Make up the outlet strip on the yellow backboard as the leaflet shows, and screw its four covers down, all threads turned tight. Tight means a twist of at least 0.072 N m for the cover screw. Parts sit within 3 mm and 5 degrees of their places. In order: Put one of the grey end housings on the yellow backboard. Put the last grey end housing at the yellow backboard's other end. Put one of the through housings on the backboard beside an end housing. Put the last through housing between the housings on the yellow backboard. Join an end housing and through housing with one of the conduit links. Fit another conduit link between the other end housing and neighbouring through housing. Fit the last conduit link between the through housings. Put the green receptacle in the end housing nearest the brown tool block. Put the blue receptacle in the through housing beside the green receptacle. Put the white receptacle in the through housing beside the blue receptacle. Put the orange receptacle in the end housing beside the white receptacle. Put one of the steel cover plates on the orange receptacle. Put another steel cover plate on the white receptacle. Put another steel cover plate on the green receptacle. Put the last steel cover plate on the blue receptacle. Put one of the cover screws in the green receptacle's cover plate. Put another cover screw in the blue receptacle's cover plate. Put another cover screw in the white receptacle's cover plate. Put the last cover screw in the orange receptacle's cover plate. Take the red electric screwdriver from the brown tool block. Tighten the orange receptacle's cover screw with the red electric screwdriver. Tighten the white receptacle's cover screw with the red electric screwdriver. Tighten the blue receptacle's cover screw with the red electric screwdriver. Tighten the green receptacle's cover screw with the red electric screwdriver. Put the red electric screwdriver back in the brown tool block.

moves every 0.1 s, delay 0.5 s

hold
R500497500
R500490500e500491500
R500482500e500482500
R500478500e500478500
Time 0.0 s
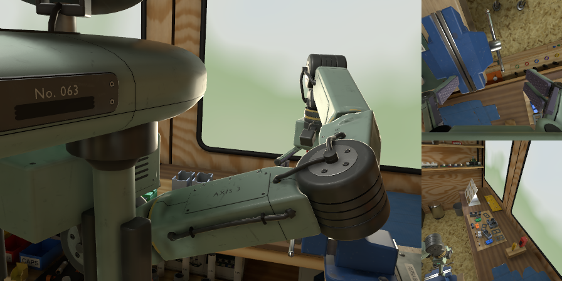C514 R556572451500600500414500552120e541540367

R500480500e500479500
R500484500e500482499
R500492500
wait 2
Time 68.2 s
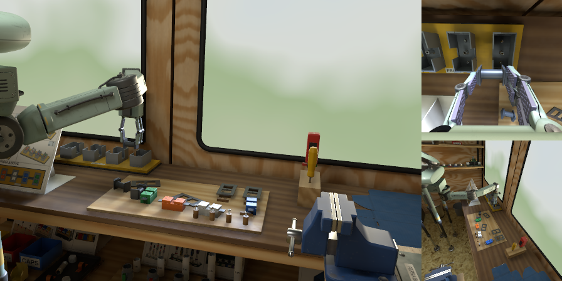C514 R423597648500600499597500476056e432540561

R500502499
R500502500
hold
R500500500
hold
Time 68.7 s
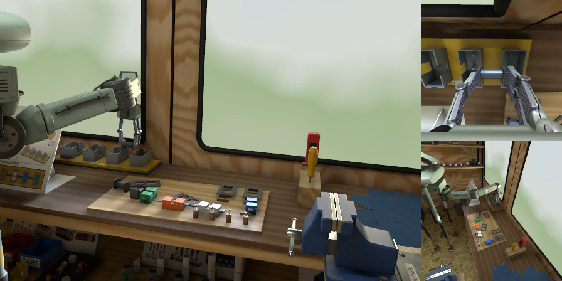C514 R421601654500600500597500476056e430542564

hold
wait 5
R500501499
R500503498501500500500
R500504498
R500505499
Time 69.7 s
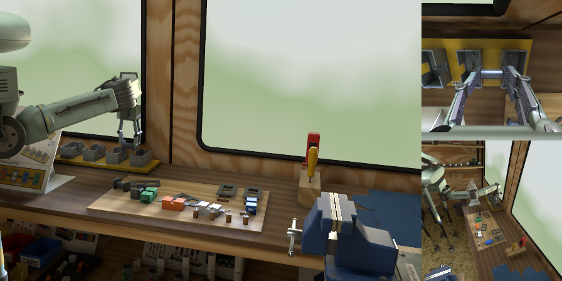C514 R421602654500600500597500476056e430543564

R500505500
R500504500
hold
hold
hold
R501507500
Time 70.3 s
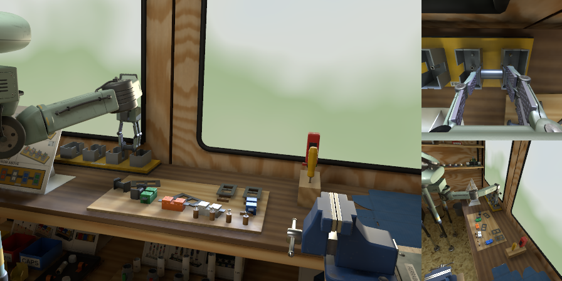C514 R421604653500600501597500476056e431543563

R501513500
R500516500
R500515500
R500512500
R500508500
hold
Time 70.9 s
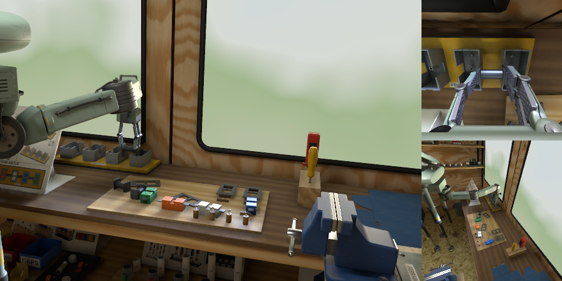C514 R421607653500600501597500476056e431545563

hold
hold
R500500500500500500512
hold
hold
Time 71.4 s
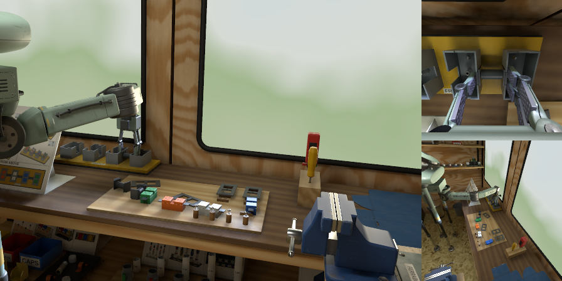C514 R421612653500600501597500476056e432547563

hold
hold
hold
R500491500
R500483499500500500503
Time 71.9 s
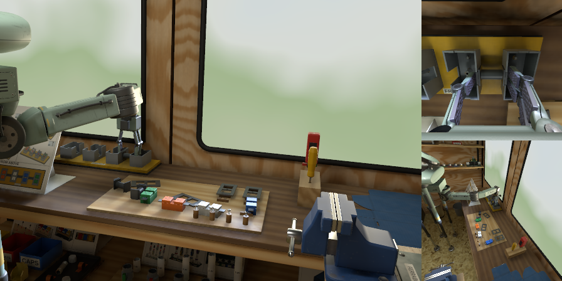C514 R421613653500600501597500476069e432547563

R501482492500501500500
R503486483499502500500
R505491468499504500500
R506496454500506500500
R507499447500507501500
R507499447499507501500
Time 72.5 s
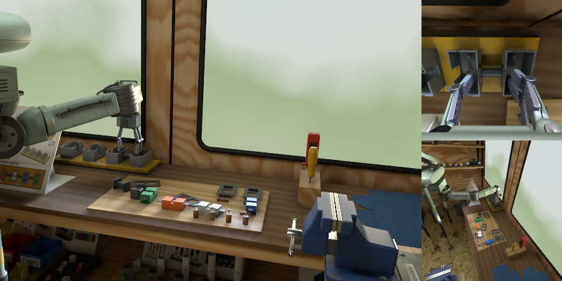C514 R421608653500600501597500476071e433544562

R507499446499507501500
R507499446499507500500e519494451
R508499445499507500500
R508500446499507501500
R508500446499507501500
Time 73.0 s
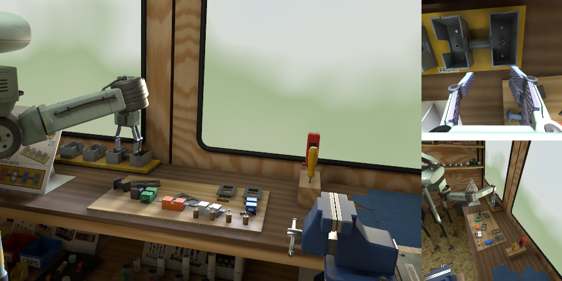C514 R423605631500600501594500467072e445538540

R507499448499507501500
R506501454499506501500
R505503464499504500500
R503508478499502500500
R501512491499501501500
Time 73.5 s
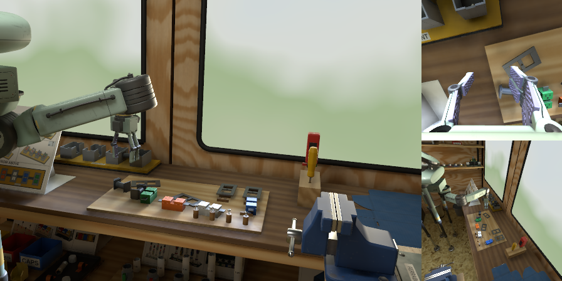C514 R426604601500600501589500454072e452534511

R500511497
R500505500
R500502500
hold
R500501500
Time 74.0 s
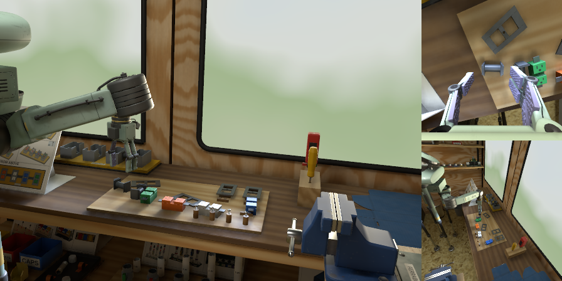C514 R428606582500600501585500447072e452534495

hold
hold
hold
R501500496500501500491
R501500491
